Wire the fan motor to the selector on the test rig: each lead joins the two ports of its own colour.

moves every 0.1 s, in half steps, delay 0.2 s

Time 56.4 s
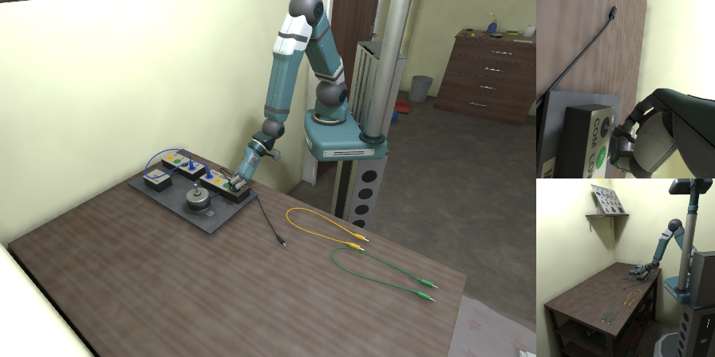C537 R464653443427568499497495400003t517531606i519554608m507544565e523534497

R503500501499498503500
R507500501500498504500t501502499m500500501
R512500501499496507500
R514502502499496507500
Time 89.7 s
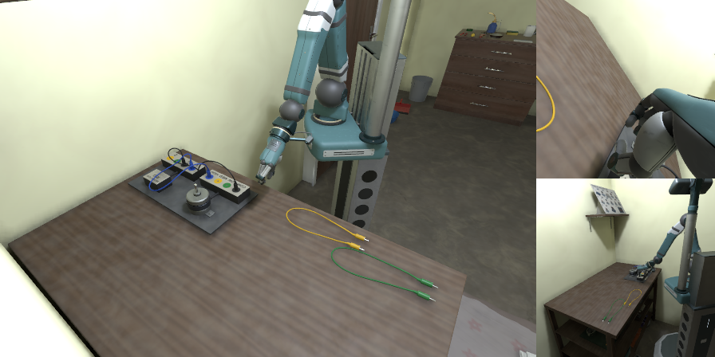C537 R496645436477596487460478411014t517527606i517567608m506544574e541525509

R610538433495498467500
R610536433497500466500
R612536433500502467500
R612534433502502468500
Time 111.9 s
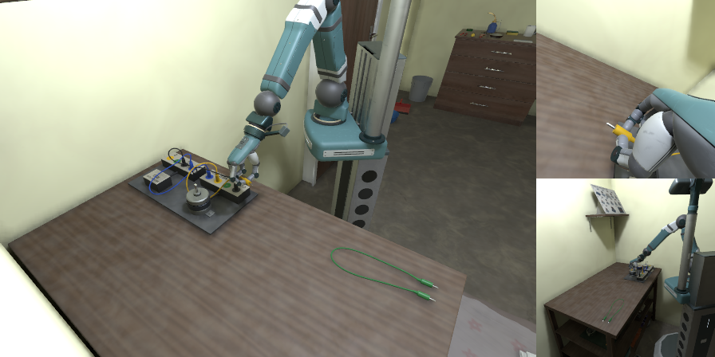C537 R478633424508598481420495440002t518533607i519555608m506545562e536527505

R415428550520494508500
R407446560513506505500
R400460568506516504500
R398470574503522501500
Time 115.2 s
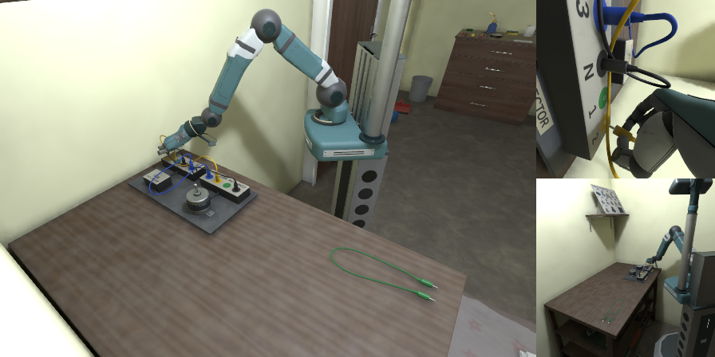C537 R394652497430560539447493415002t517533607i519555609m506545562e494547514

R502506499
hold
R502506499
Rt502505497i501491496
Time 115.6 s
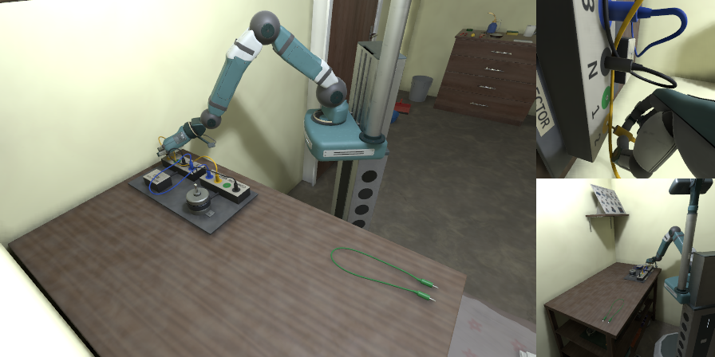C537 R393652496429559538447492415002t517533607i519555609m506545562e493549514

hold
Rt501505497
R503504501
R503500501
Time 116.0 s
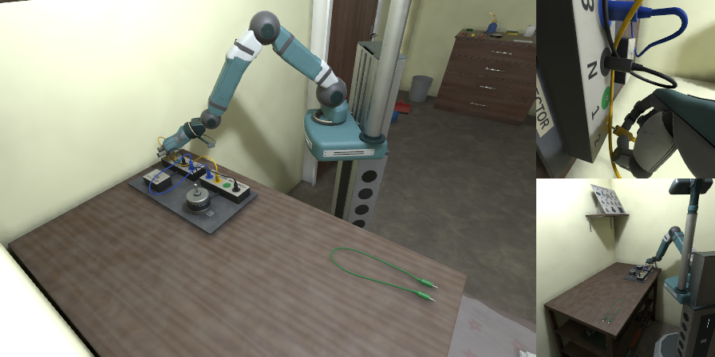C537 R393652496429559538447492415002t517534606i520555609m506545562e493549514

R503494501
R501490502
R500490500
hold
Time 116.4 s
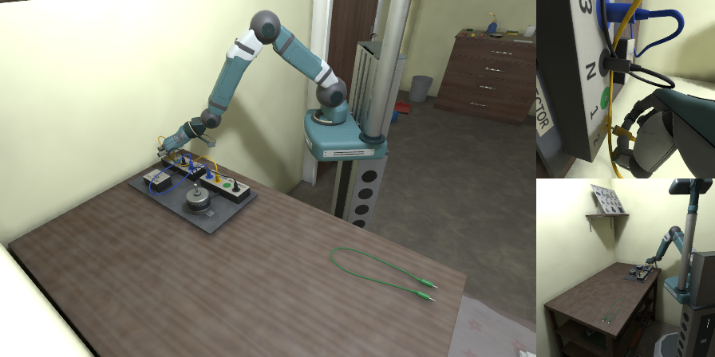C537 R393652496430560539447493415001t517534606i520555610m506545562e494548514

R500498500
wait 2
R504500500493502508500
R507502501486504513500
R504504503486504513500
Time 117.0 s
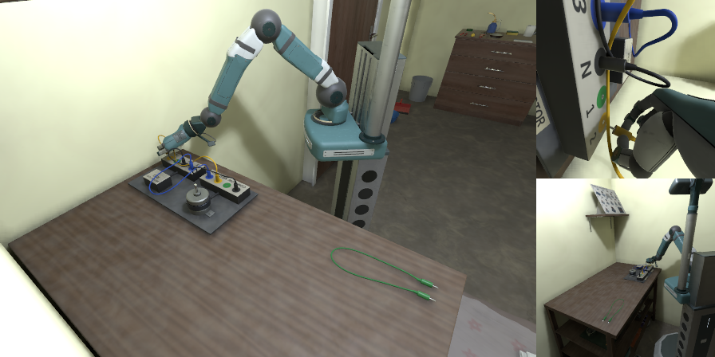C537 R393651496430560539447493415001t517534606i520555610m506545562e494548514

R499506503493502508500
R496508500497502504500
R496506500
R497506499500500500500
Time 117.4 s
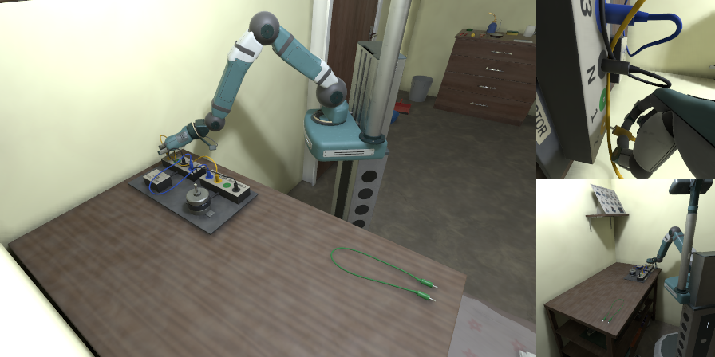C537 R394652497426557536446482418001t517534606i520555610m506545562e493549514

R500506500
hold
hold
hold
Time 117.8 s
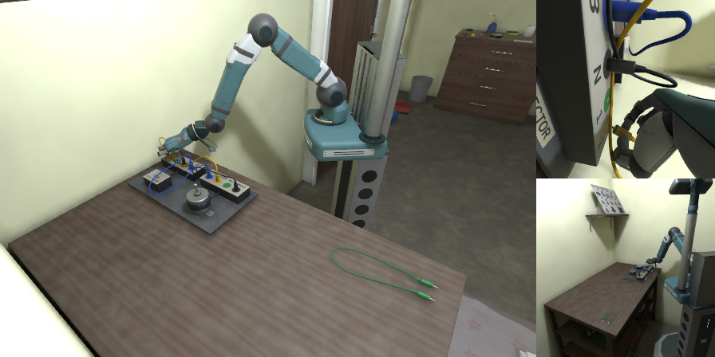C537 R393653496426557536446481418001t517534606i520555610m506545562e492550513

R505500497502498504500t501506497i500489494
R509500496503496510500
R514500493504496513500
R514502493504496513500t502507496
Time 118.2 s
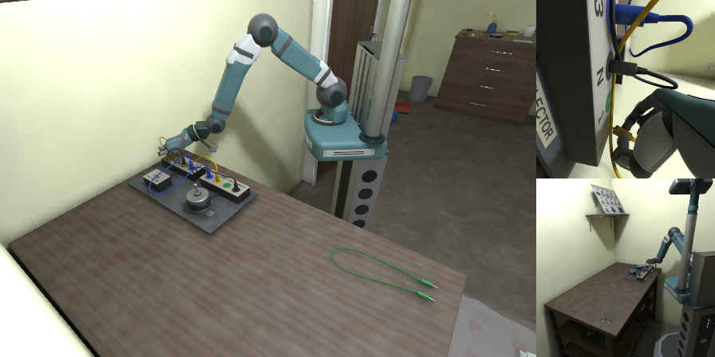C537 R394653496425555536447481417001t517534607i518555610m506545562e492550513

R513502494504496509500
R511504495503498505500i502489493
hold
hold
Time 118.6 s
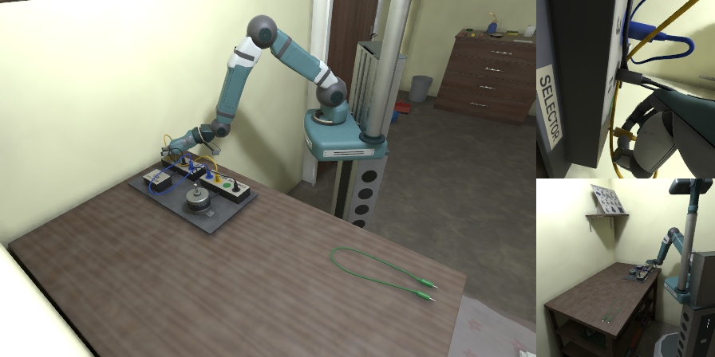C537 R396652495420548535451480415002t516534607i518555610m506545562e491551512

hold
R502508499503498501500t503513493i504483490m500500502
R502512499504498503500t504520487i505477483
R502514499t505523484i506475480m500500501
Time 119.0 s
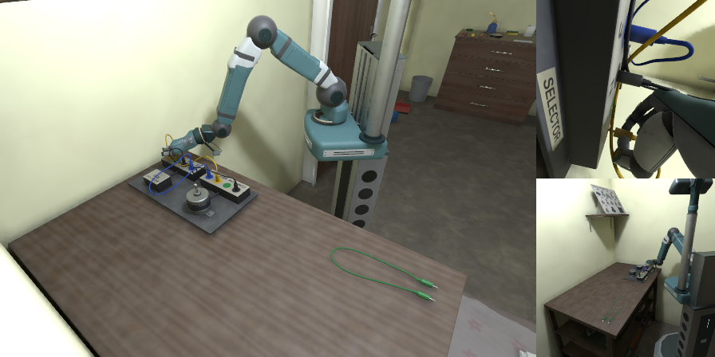C537 R396652495419547535451479415002t516534607i518555610m506545562e491552512

R502514499
R503514501m500500499
R503516501t505524484
R503518501
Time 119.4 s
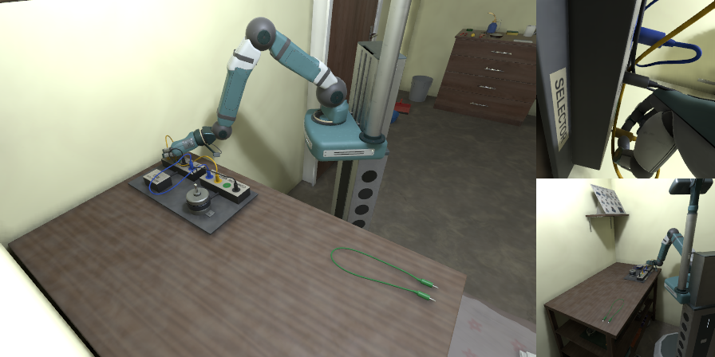C537 R396653495418545535452480415001t515534607i519554609m506545564e490553512

R503520501502500499500
R503522501
R504524503
hold
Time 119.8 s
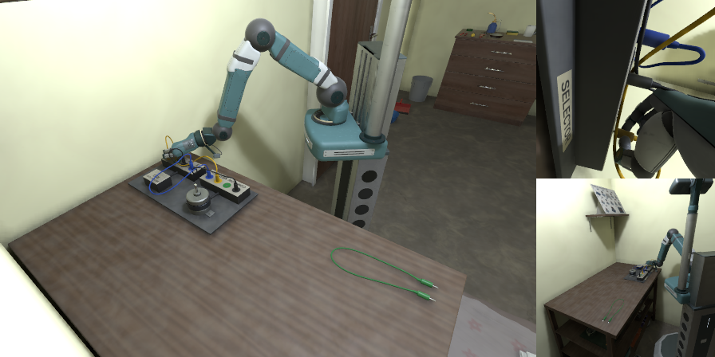C537 R396654495418545535452479415000t514535607i519554609m507545563e489554512

hold
R501508502
R500500500
R500498500
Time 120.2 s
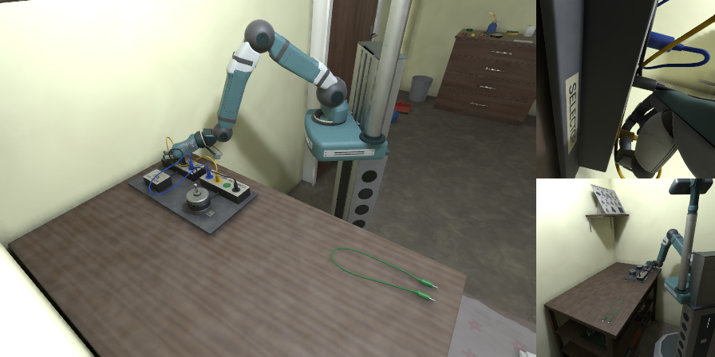C537 R397655495418545535452480414000t513535607i519554609m507545563e489554511

R500496500500500500500
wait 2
Rt506523485
Rt505517489i504483487m500499502
Rt503503496i500500496m500500506
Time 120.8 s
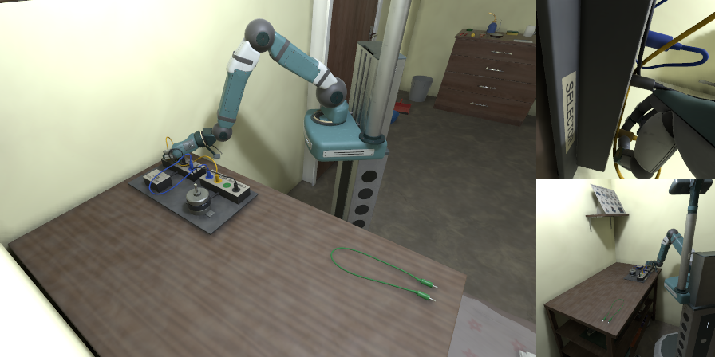C537 R397655495418545535452480414000t515534607i519554609m507545563e489554512

Rt502494500i498512498m500499510
Rt502491500i498513499
Rt502490501i499513500
Rt501494500i499506500m500500502
Ri500501500m500500502
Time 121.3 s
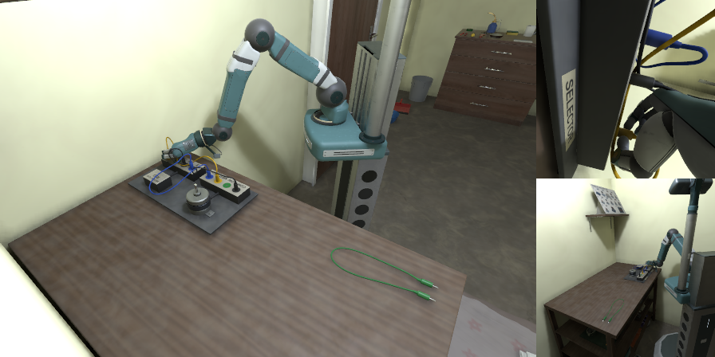C537 R396655495418545535452480414008t517530606i518563607m507544572e489554512

Ri500498500
hold
hold
R506494499
R513486496t500501500
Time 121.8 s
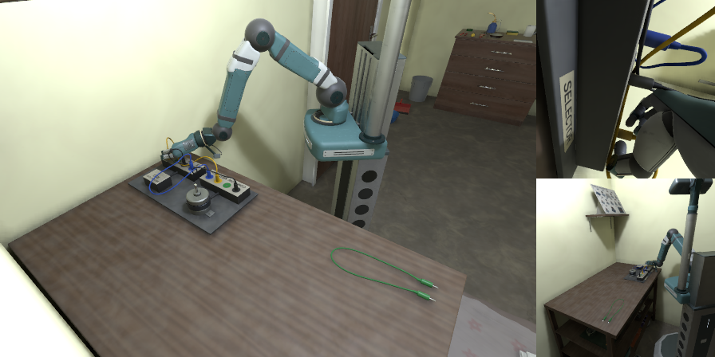C537 R397655495418545535452480414016t517525606i517568607m507544575e489554512

R521476492500498500500
R526468490499498498500
R529454491497498490500t500501500
R530446492495500480500
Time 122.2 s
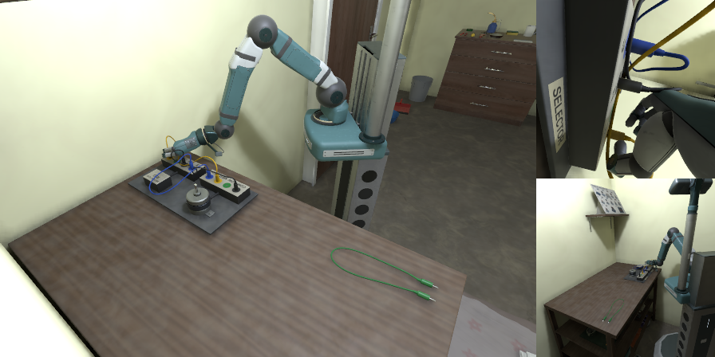C537 R399651493418545534453480414015t517525606i517567607m507544575e492551512

R523444498492504470500
R515444504491508462500
R510442506487512455500
R510440506488516452500
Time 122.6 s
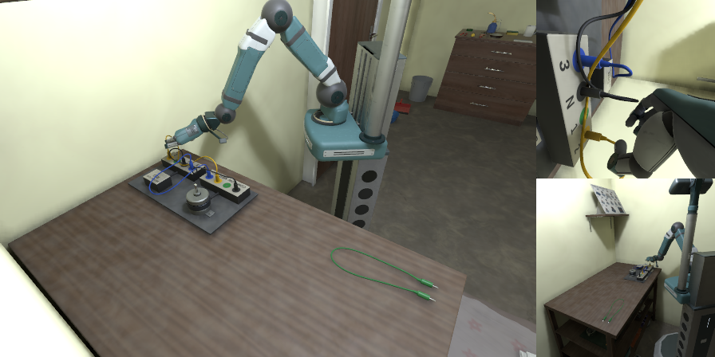C537 R405641492426559533449484415015t517526606i517567607m507544575e503540514

R510446506491514458500
R507458505494512465500
R504472505496508478500
R502482504498506486500
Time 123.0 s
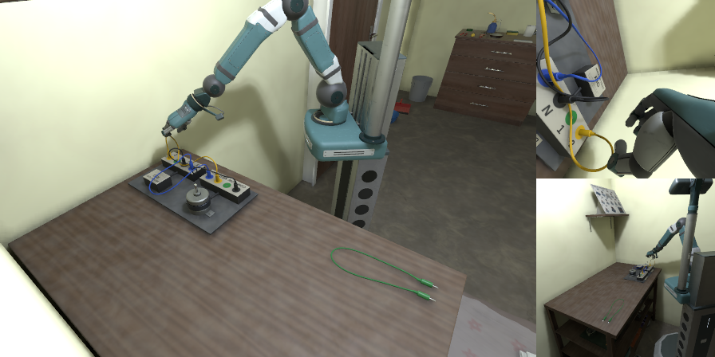C537 R408630493451580534438495422015t517526606i517567607m507544575e515532517

hold
R501498502
hold
hold
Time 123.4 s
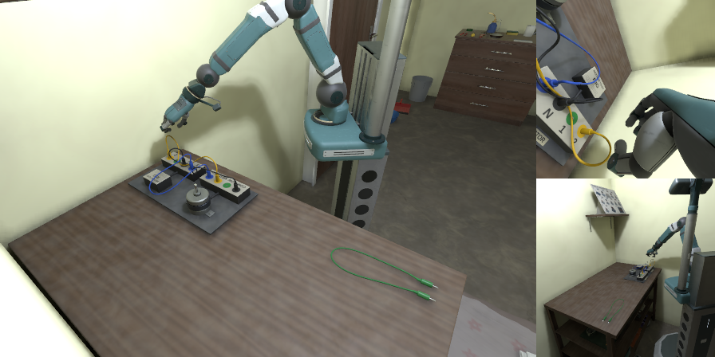C537 R409627494460585534435500424015t517526606i517567607m507544575e517531518

R499514498495506494500
R498528496489514487500
R496542495485520483500
R496546495482524482500
R497550495481526480500
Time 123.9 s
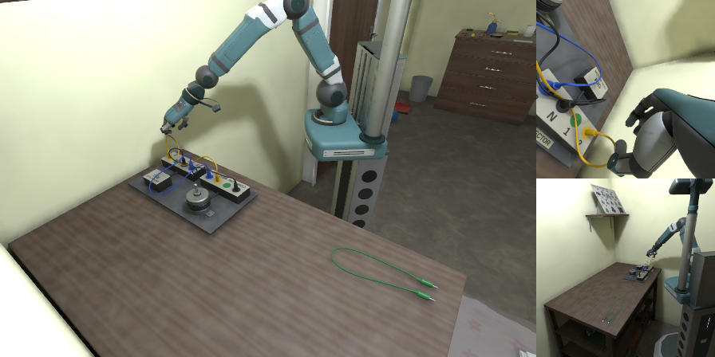C537 R409630494465588533432500427015t517526606i517567607m507544575e515532518

R497548495481528480500
R497550495483528479500
R496548495484526481500
R496548495487524482500
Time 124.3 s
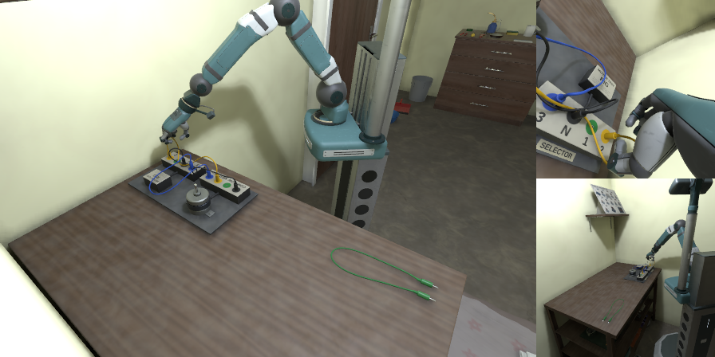C537 R409640492484595526420502441015t517526606i517567607m507544575e508536516

R498548496489520486500
R498546496494512492500
R499544498496506497500
R500534500
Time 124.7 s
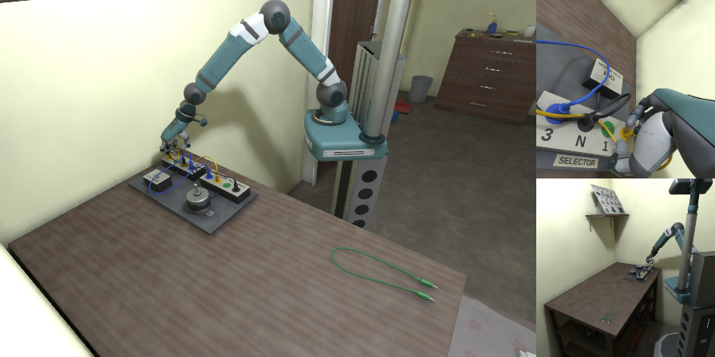C537 R409651491500598518411508455015t517526606i517567607m507544575e500542515

R500520500
R502508499
hold
R500500500
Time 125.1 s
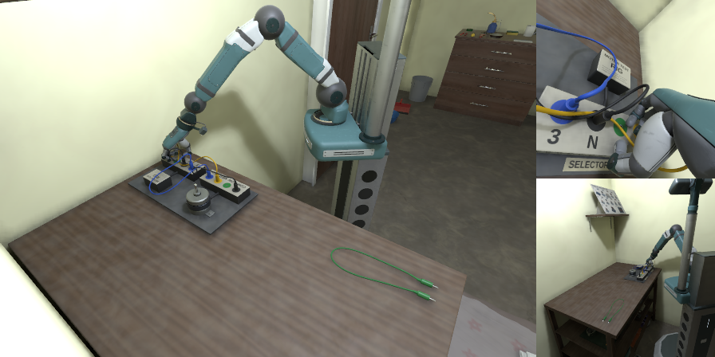C537 R409658491502599516410509458015t517526606i517567607m507544575e497545514

hold
R501500502
R508500503
R513502505
R517502507
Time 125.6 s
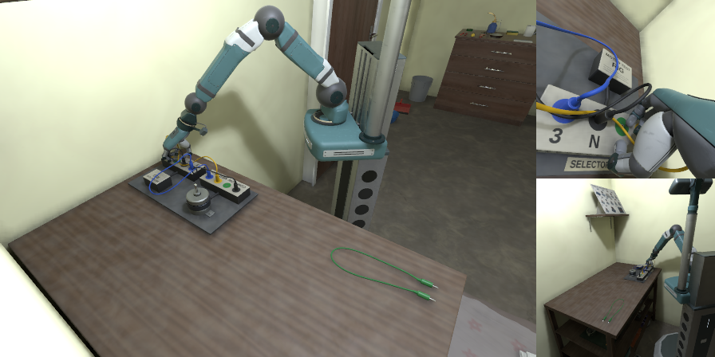C537 R409658491502599516410509457015t517526606i517567607m507544575e497545514

R519502507
R519500507
R519500507
R517502507i500500501
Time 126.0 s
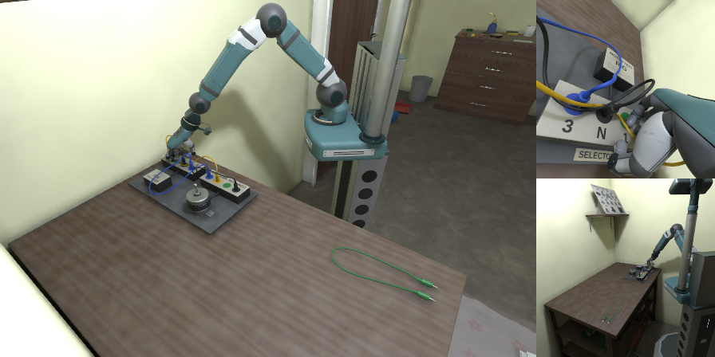C537 R412658492501599516410508457014t517526606i517567607m507544575e498544514

R517500507
R514500506
R512502506
hold
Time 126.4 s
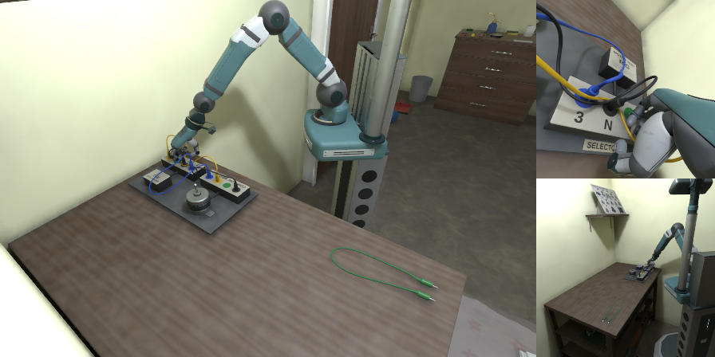C537 R416658493501599516410508458014t517526606i517568608m507544575e501542515

hold
hold
R495490498
R492478497
R492468497
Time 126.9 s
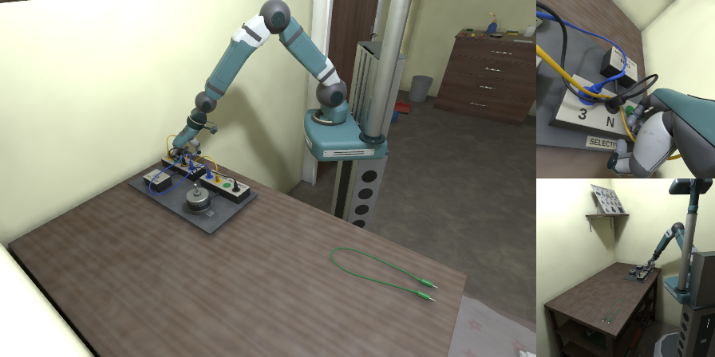C537 R417658494502599516410508458014t517526606i517568608m507544575e501541515

R497466499i500500499
R498470501
R500480500
R500488500
